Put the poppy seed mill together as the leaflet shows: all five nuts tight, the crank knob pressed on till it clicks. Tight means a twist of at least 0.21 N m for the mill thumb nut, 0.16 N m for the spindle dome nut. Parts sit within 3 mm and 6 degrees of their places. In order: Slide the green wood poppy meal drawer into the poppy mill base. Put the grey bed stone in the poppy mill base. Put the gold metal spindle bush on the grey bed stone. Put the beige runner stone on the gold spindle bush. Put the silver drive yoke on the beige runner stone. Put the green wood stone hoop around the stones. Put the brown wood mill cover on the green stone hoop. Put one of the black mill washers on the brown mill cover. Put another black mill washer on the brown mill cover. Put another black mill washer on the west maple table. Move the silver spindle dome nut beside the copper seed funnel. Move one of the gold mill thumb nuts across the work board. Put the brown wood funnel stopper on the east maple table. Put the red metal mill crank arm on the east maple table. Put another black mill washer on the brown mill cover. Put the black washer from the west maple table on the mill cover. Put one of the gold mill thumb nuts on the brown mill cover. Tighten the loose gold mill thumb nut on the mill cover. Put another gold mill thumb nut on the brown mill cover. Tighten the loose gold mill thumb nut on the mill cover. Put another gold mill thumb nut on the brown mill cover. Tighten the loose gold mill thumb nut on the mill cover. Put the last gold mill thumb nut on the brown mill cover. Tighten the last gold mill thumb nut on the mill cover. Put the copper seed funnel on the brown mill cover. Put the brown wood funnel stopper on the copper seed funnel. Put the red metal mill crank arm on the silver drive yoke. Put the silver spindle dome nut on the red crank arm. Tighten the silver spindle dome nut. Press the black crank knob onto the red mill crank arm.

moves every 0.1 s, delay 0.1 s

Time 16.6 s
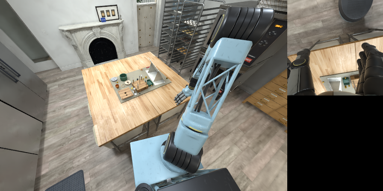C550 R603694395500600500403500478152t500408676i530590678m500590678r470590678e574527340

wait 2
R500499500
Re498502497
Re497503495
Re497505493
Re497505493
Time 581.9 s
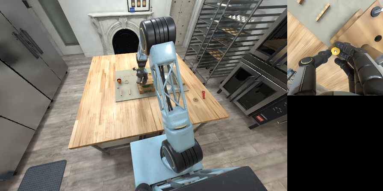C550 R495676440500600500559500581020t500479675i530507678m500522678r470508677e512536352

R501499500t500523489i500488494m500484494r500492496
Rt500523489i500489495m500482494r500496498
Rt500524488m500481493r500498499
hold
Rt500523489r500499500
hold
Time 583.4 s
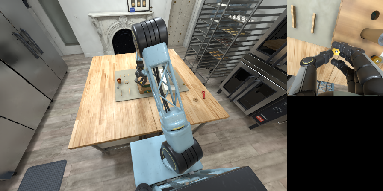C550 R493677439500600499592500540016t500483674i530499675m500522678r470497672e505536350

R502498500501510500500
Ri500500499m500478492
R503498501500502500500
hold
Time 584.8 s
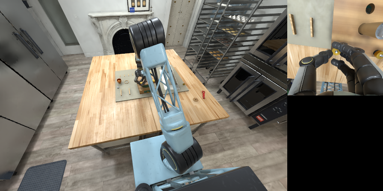C550 R493677439500600499596500529021t500481674i530498674m500525678r470497672e502537349

Rt500497500i500508501m500505500r500506501
Rt500490501i500521503m500508500r500518504
R503499499t500484501i500532504m500510500r500526505
Rt500483501i500530503m500508500r500523504
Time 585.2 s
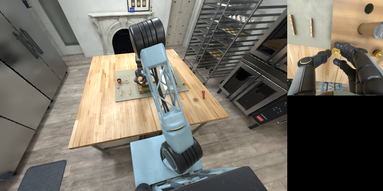C550 R493676439500600500596500528033t500475675i530510675m500531678r470509674e502537349

Rt500492501i500522501m500504500r500516502
Rt500499501i500506501m500501500
Ri500499501m500498500r500504501
Rt500503500i500496501r500502501
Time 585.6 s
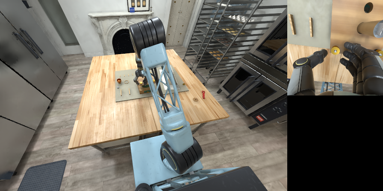C550 R494676439500600500596500528048t500464676i530534678m500536678r470529677e503537349

Ri500497500m500497500
Rt500502500m500497500
Rm500497500
R500494500
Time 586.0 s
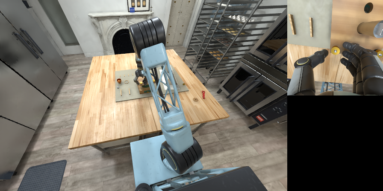C550 R494676439500600500596500528043t500467676i530531678m500533678r470530678e503537349

R500484500
R501469500m500499500
R502456500
R506448502500498500500
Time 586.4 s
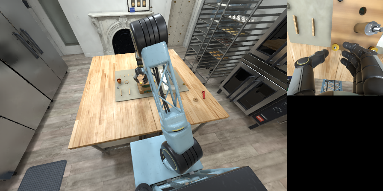C550 R494667439500600500596500528040t500467676i530531678m500531678r470530678e504534346

R512447503500496500500
R522451507500493500500
R534458510499490500500
R543469513499487500500
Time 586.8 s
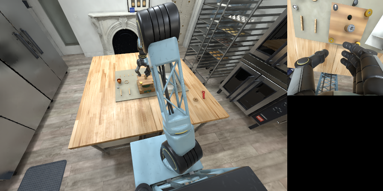C550 R501646441500600501593500536040t500467676i530531678m500531678r470530678e510526339

R550480514499485500500
R553488515500484500500
R554494515500484500500
R554498515500484500500
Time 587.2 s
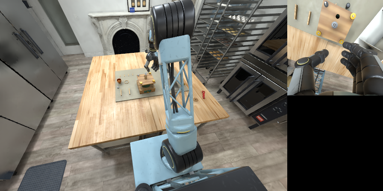C550 R521638447500600500583500555040t500467676i530531678m500531678r470530678e520524340

R555499515500483500500
R555499515500483500500
R555498515500484500500
R555499515500484500500
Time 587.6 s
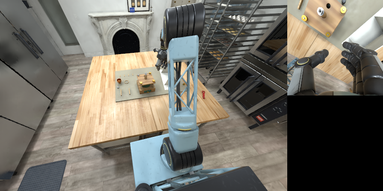C550 R545637454500600500567500574040t500467676i530531678m500531678r470530678e531527346

R554498515500483499500
R555499515501483499500
R554498515501484500500
R555499515500484500500
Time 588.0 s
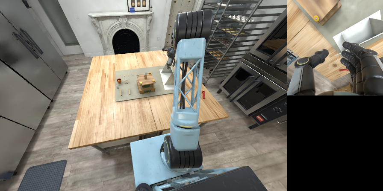C550 R568636460500600500546500589040t500467676i530531678m500531678r470530678e542531353

R555498515500484500500
R554499515500484500500
R554498514501484500500
R555500515501483500500
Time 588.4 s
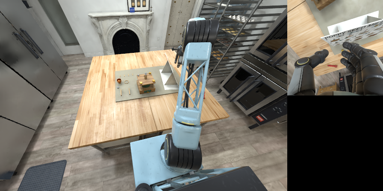C550 R591636467500600499524501597040t500467676i530531678m500531678r470530678e555539360

R554501515501483500500
R553507515501484500500
R551514514501485499500
R546526512500487499500
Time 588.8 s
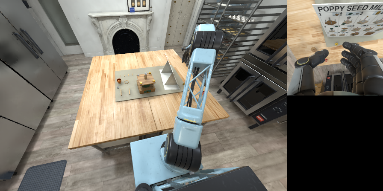C550 R613637473499600500499500600040t500467676i530531678m500531678r470530678e570549366

R537538510500489500500
R526547507501492500500
R516552504501495499500
R506554502
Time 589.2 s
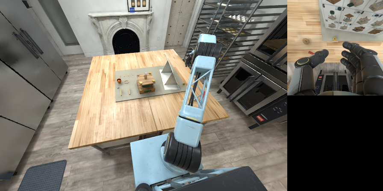C550 R628654477500600499484500599040t500467676i530531678m500531678r470530678e581564373

R501557501
R500557500
R500556500501500500500
R499555500
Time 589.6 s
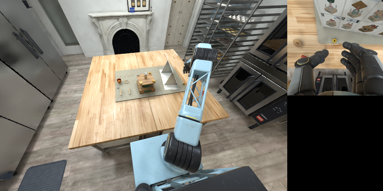C550 R629678477500600499483501599040t500467676i530531678m500531678r470530678e583573377

R499554499
R500545499
R500533500
R500520500
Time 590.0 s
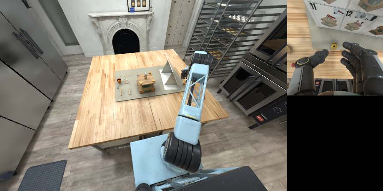C550 R629699477500600500483500599040t500467676i530531678m500531678r470530678e585583381

hold
hold
hold
hold
